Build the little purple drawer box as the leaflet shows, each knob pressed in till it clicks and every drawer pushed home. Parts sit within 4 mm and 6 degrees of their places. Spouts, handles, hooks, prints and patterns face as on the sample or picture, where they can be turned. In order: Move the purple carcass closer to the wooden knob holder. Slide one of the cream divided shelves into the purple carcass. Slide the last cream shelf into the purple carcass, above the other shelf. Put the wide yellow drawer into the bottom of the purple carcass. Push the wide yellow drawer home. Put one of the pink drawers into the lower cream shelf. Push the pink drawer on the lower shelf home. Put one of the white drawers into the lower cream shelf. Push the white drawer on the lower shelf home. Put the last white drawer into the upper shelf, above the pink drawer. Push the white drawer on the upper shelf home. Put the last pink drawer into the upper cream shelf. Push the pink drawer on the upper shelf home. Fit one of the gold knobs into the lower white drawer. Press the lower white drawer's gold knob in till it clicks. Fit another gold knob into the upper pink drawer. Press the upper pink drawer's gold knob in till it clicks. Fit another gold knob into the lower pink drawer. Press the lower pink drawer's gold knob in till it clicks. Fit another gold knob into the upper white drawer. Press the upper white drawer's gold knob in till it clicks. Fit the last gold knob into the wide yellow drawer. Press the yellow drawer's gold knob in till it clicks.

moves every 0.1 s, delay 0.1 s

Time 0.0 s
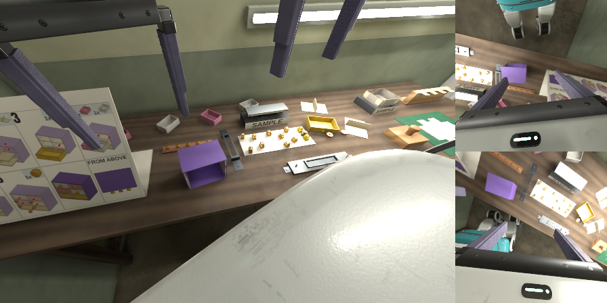C550 R537531322500600500584500555128e600482285 L468546298500600500416500446128e420490242

hold
R500498500 L500498500
R500492500e500492500 L500492500e500492500
R500484500e500483500 L500484500e500483500
R500477500e500479500 L500477500e500479500
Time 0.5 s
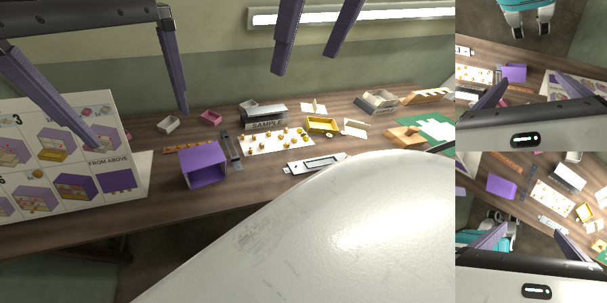C550 R537531322500600500584500555128e600481285 L468545298500600500416500446128e420490241

R500475500e499478500 L500475500e501479500
R500477500e499479499 L500477500e501479500
R500480500e500480500 L500480500e500480500
R500480500e500480500 L500480500e500480500
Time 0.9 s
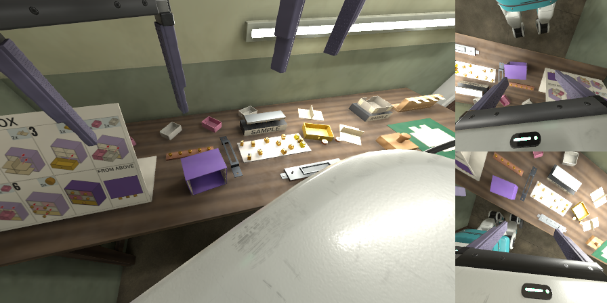C550 R537530322500600500584500555128e599481285 L468544298500600500416500445128e420490242

R500481500e500480500 L500481500e500480500
R500481500e500480500 L500481500e500480500
R500483500e501481501 L500484500e499481500
R500490500e502485501 L500490500e498485500
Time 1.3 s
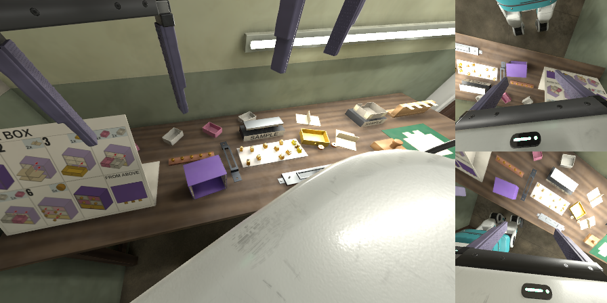C550 R537530322500600500584500555128e599481285 L468545298500600500416500446128e420490242

L500497500
hold
hold
hold
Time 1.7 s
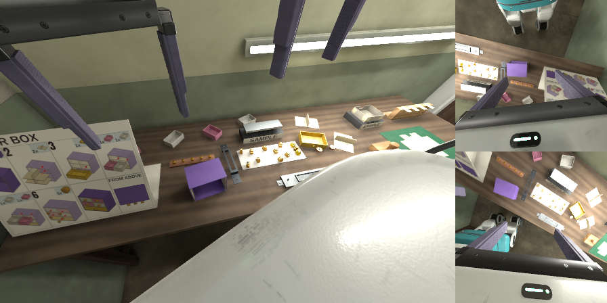C550 R537532322500600500584500554128e600482285 L468546298500600500416500445128e420490242

hold
B504500496
B515500484
B530499468
R500501503 B540498457
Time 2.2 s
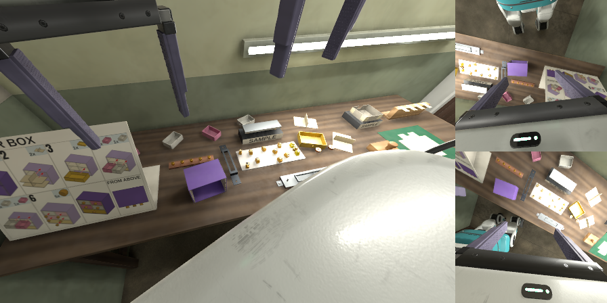C550 R537531322500600501584500555128e600482286 L468546298500600500416500446128e419490246

B541498456
L501500501 B532499466
B516500483
R500498497 L501498496
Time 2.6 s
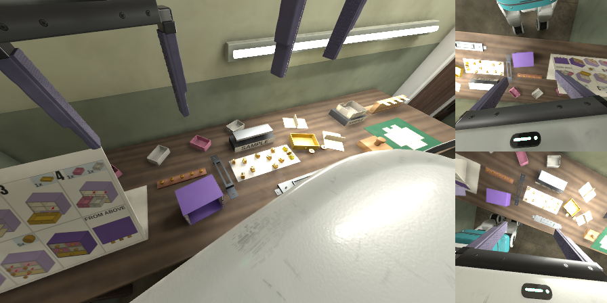C550 R537532322500600500584500554128e600482284 L469546298500600499416500446128e420490241

hold
L500499499
hold
hold
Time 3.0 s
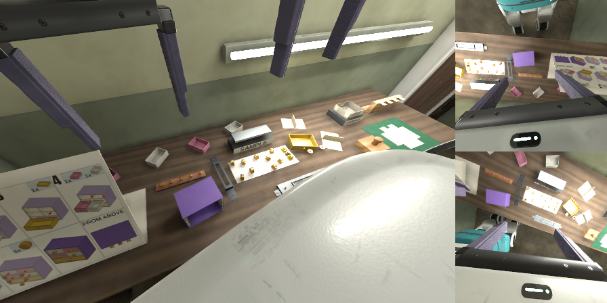C550 R537531322500600500584500555128e600482285 L468546298500600500416500446128e420490242

hold
hold
hold
R506506506502500499460e506507505 L501508501500494500500
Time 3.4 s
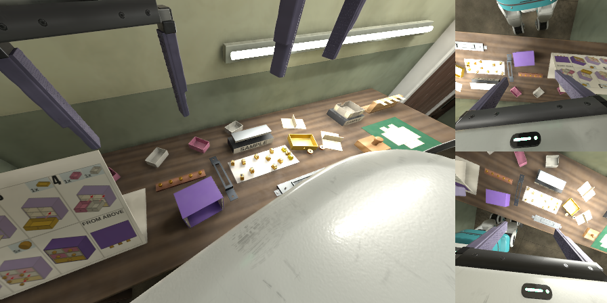C550 R537531322500600500584500555128e600482285 L468546298500600500416500445128e420490242

R514513512504501498460e512512506 L503518501500487500500
R524521520507502497460 L506529501500479500500
R531527526510503496500 L508538501500473500500
R534530529511503495460 L509543502500469500500
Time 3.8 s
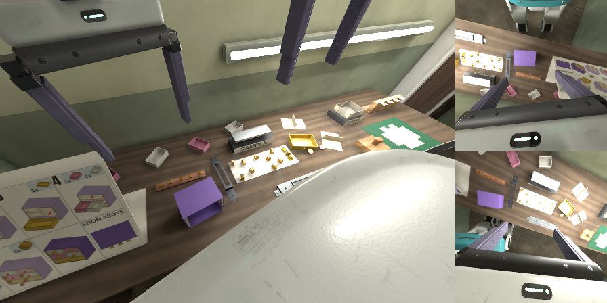C550 R545539329504600508585493552102e607489287 L470556298500600500432500426128e420492243

R535530530511503494460 L509544502500468500500e506503507
R535531530511503494460 L508544501500468500500e508503507
R535531530512503494471e519528499 L508544501500468500500e509504509
R535530530512503494500e518527496 L509544502501468499500e511505511
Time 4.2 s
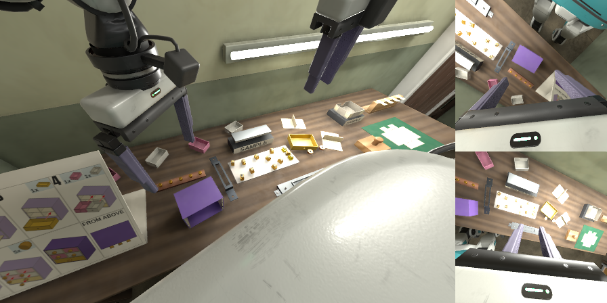C550 R560552342512596524586478546025e617502287 L474576299500600500475499403128e423493247

R535529530511503495500e516523493 L509544502501468500500
R536530529511503494500 L508544502500468500500
R537530529511503494500 L508543502500468499500
R536529529512503494500 L507542501500473499500
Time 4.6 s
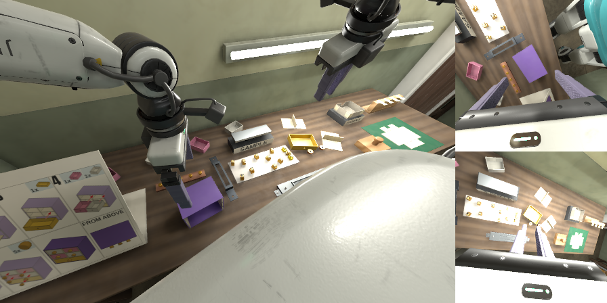C550 R576566355521590539585464537024e623510284 L478596300500600500525500403128e430497253

R536529529512503494500 L505538501501479500500
R534530530511504496500 L503527501501488500500
R531532532511507498500 L501516500
R523535533512512502500 L500508500500500500500
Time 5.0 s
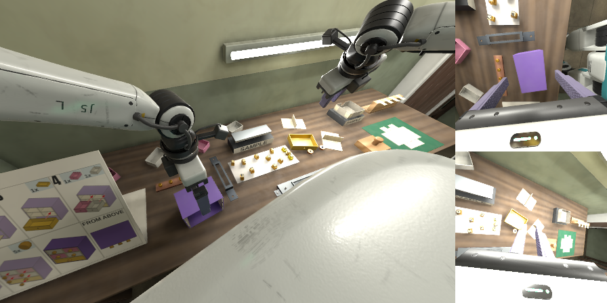C550 R591580369529580552584453525024e623511283 L480610300500600500549500413128e434501257

R513537534512518507500
R501538534511523512500
R492538534510526516500
R486537533509527518500
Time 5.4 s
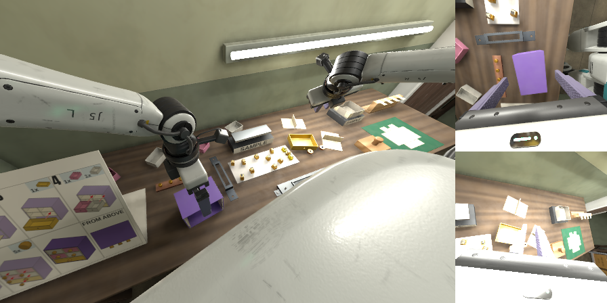C550 R594596384535576555593463492024e621528298 L480612300500600500549500413128e434502258

R483536531509527519500
R482535530509527520500
R483533529509526519500
R487526522507521515500e480529517
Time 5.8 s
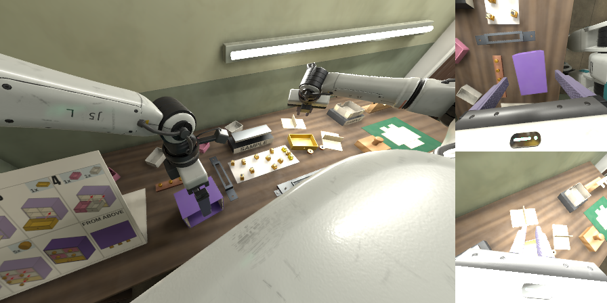C550 R586612397534579551587494452024e613550310 L480611300500600500549500413128e434502257

R491517515505514510500
R496508508503507505500
hold
hold
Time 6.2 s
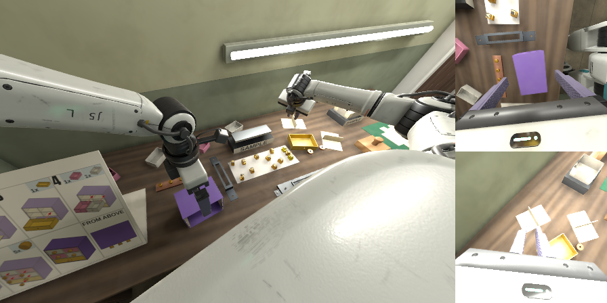C550 R583619403533580550577507437024e609555313 L480612300500600500549500413128e434502258

hold
hold
L500504500
L500509500
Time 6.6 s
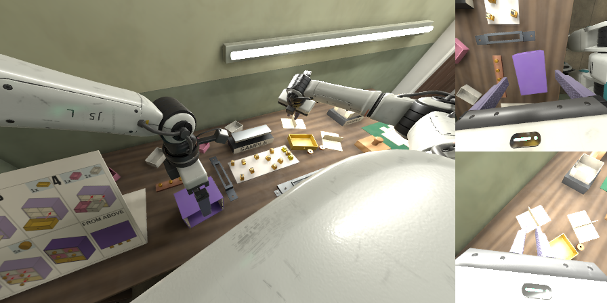C550 R583619403533580550577508437024e609555313 L480612300500600500549500413128e434502258

L500515500e496514506
L499519499e492520508
L499520500e491521507
L500518500e492520506
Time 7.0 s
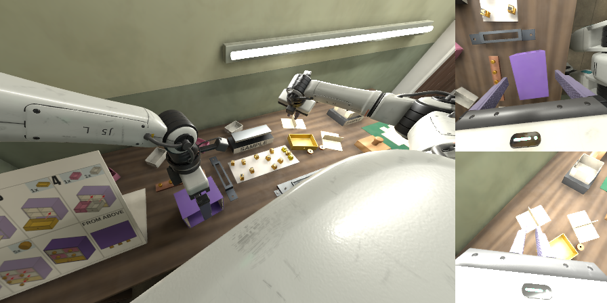C550 R583619403533580550577508437024e609555313 L480620300500600500549500413128e432510261

L500512500e494516504
L500506500e496509502
Le498504501
L500501500
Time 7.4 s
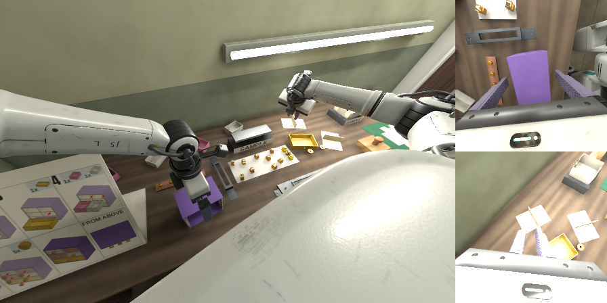C550 R583619403533580550577508437024e609555313 L480623300500600500549500413128e430514262

hold
L500500500500500500460
L500500500500500500460
L500500500500500500460
hold
L500500500500500500464
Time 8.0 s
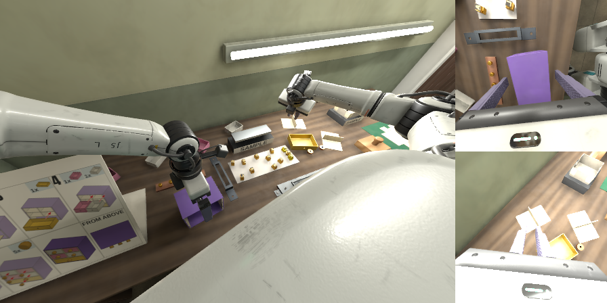C550 R583619403533580550577507437024e609555313 L480624300500600500549500413109e430514262

hold
hold
hold
L500496500500500500497
L500491500500499500500
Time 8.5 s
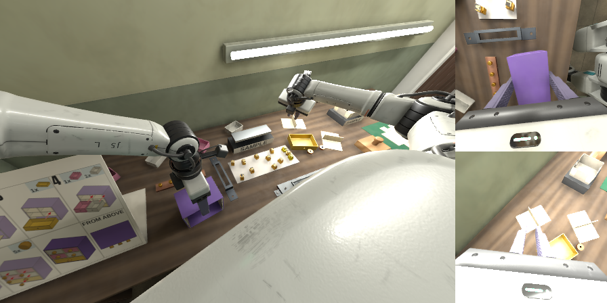C550 R583619403533580550577507437024e609555312 L480623300500600500549500413087e430514262

L499479500500498500500
L497469500500494500500
L492476501500484500500
L487489501500474500500
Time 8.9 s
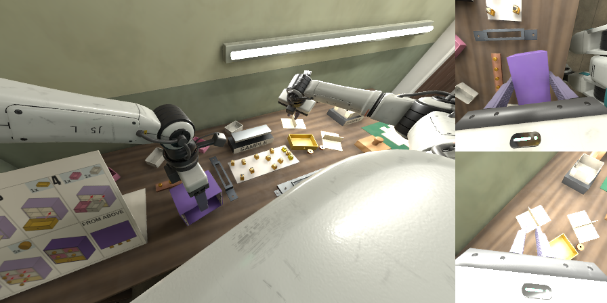C550 R583619403533580550577508437024e609555313 L478613300500600500560500420087e427508259

L485498502500470500500
L484501502500469500500
L484503501500469500500
L485502502500469501500
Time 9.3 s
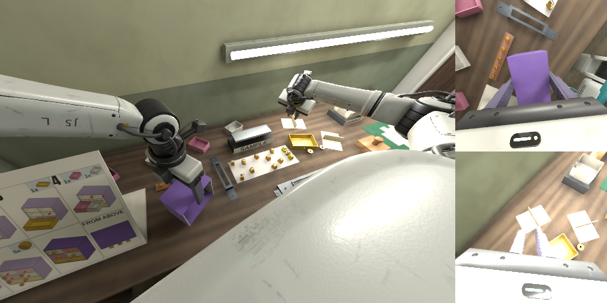C550 R583619403533580550577508437024e609555313 L471613300500600500590500456087e425505256

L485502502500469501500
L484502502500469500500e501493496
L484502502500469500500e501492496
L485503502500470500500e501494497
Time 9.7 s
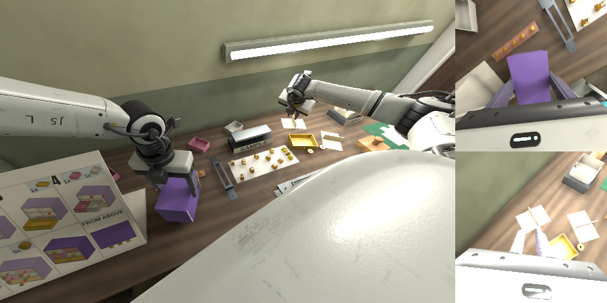C550 R583619403533580550577507437024e609555313 L464614301500600500600500504087e426502254

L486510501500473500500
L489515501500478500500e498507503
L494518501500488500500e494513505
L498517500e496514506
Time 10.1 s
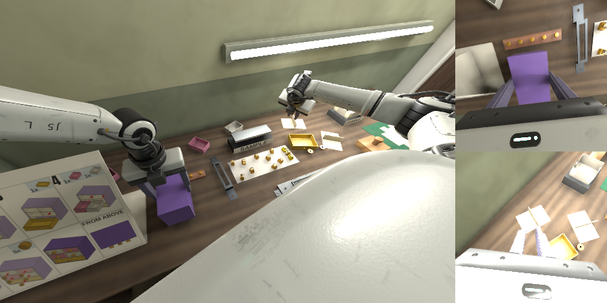C550 R583619403533580550577508437024e609555313 L459620302500600500594500535087e424505255

L500512500e497510504
L500507500500500500539e497507502
L500507500e497506501
L500506499500500500500e498504501
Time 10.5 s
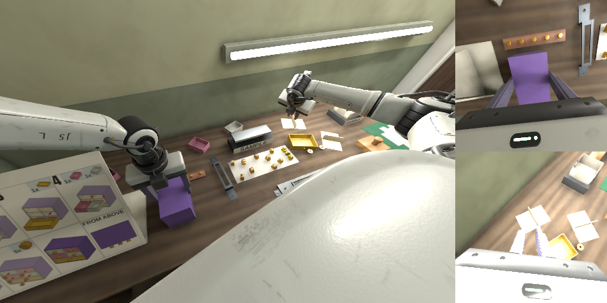C550 R583619403533580550577508437024e609555313 L459623302500600500593500536102e423508257

hold
hold
hold
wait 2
R507500497499505502500 L500494500
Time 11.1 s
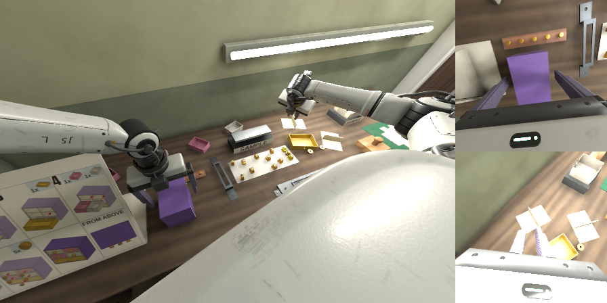C550 R583619403533580550577507437024e609555313 L459624302500600500593500536126e423508257

R516501494497511503500 L500486500500501500460
R526502491496519504500 L498475500501505501460
R533504487496525505500 L496468500503511502460
R537504485495528504500 L492474499506519504500
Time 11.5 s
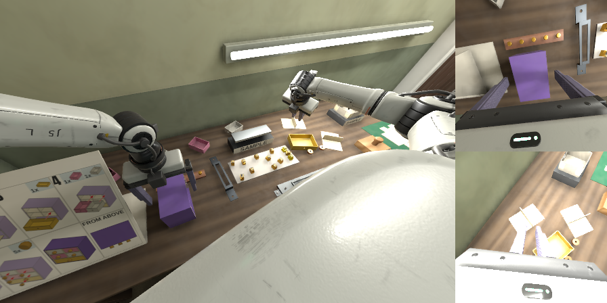C550 R592620400538584538561508421024e609555313 L459616302499600502595500530126e421502252

R539503484495529503500 L489485498508527506460
R538503484496529502500 L488492499508530507472
R538503484497529501500 L488493499507530508500
R538503485497529499500 L488493498507530509500
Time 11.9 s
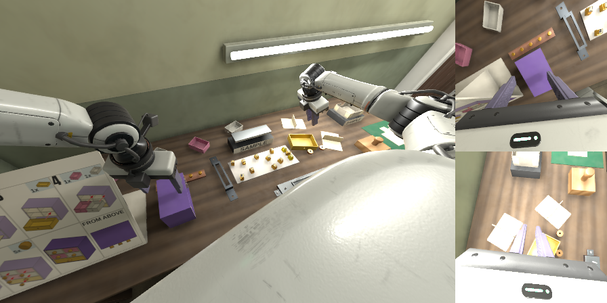C550 R609621393546588513520504402024e606556315 L454609301493599515599508490082e419496246

R537503485497529497500 L488493498507529510500e500486487
R533507486498526496500 L488493499506529511500e503485488
R528511489498521496500 L488493499506529513500e496492489
R516512494499512497500 L488493498506528514500e490498490
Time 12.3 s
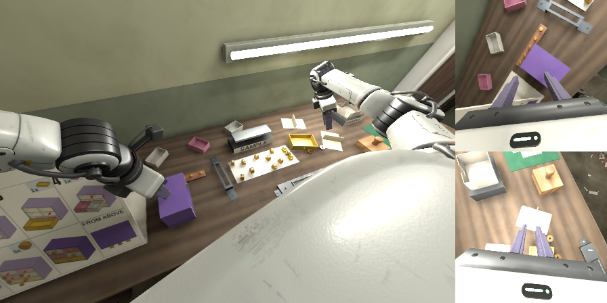C550 R624624386549586489478500402024e598560320 L448605301488595530582527449070e417490240

R504511498 L488493498505527515500e488501491
R501507500 L488493498504527516500e488502491
L490495498504525515500e488504492
L492501499503517511500e489507497
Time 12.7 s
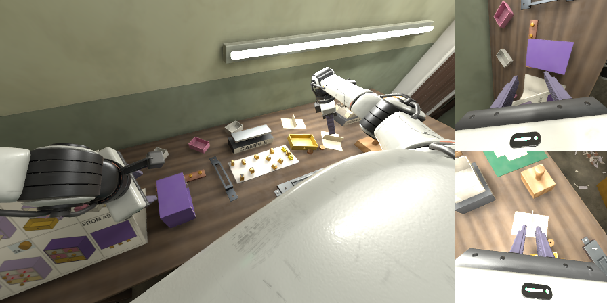C550 R627628385550585485472500404024e597561320 L443602300482588544545547424070e412491236

L495507500502509506500e491510503
L498506500501504502500e495507503
L500502500e498502501
hold
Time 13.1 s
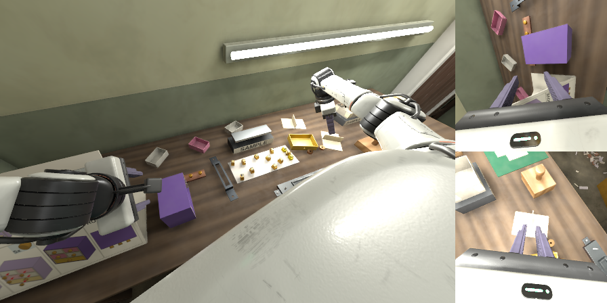C550 R627628385550585486472500404024e597561320 L442604300481585549530552421070e409494237

hold
hold
R500504500 L500508500
R501508500 L501519501e492521511
R501514500 L502532501e487539518
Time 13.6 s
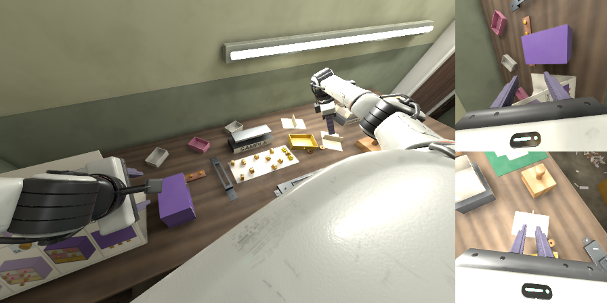C550 R627629385550585486472500404024e597562321 L442607300481585549531552421070e408498240

R500518500 L502541501e483550519
R500518500 L502543501e486552517
R500516499 L502540501500500501500e490549513
R500511500 L503530501e495536509
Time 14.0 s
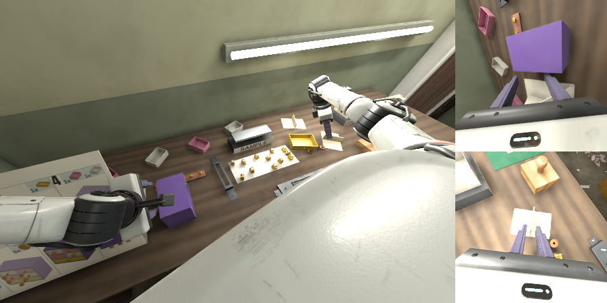C550 R627636385550585485472500404024e594565321 L443624300481585549531552420070e402520247

R500506500500500500476 L504519501500500500500
R500502500 L504510501
R500501500 L502506500
L501503500
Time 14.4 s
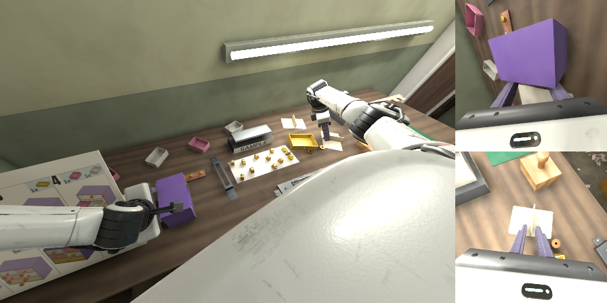C550 R627639385551585485472500404005e593565321 L444632301481585549531552420070e403527249

L500501500
hold
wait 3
R500497500
R500490500
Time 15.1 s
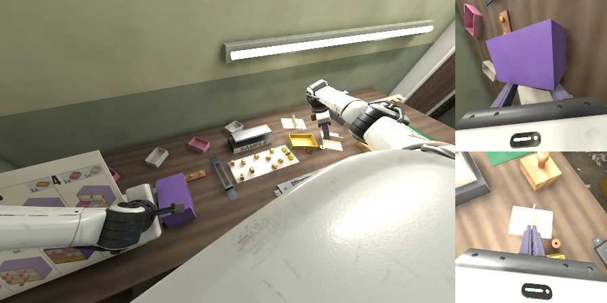C550 R627638385550585486472500404001e594565321 L444633301481585549531552420070e403527249

R498475499501502501500
R493462496502505502500
R480461488504512503500
R466469480507520505500
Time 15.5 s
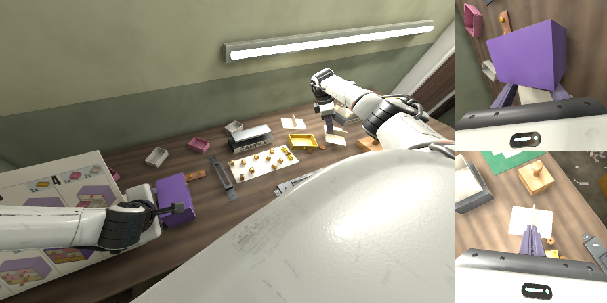C550 R622624383547587485463503407001e600559319 L444633301481585549531552420070e403527249

R457481475507525506500
R452492472506527506500
R449498472505527506500
R449500472504527506500
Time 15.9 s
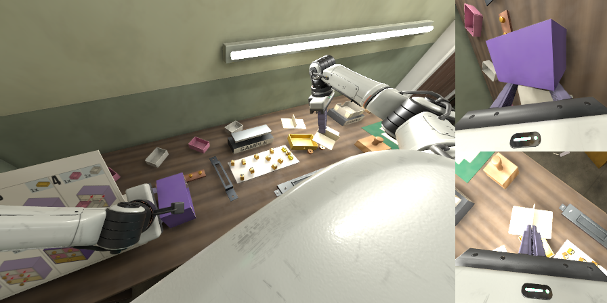C550 R602619371532592480431509428001e606557315 L444633301481585549531552420070e403527249

R449501472504527506500e508496493
R448502472504527506500
R448502472504527507500
R449502473504527507500
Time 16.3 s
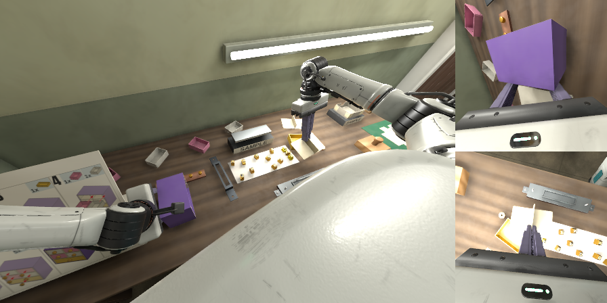C550 R579619359516596477408506462001e610556312 L444633301481585549531552420070e403527249

R448501473503527506500
R448501473502527506500
R448501473500527506500
R448501473497527506500
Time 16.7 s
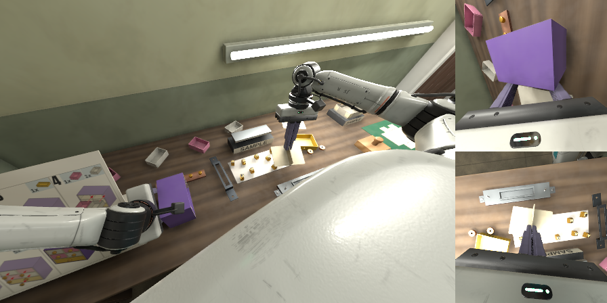C550 R557619347499598478400499502001e612555310 L444633301481585549531552420070e403527249

R448501473496527505500
R448500473495527505500
R448499473494526506500
R449499473494526506500
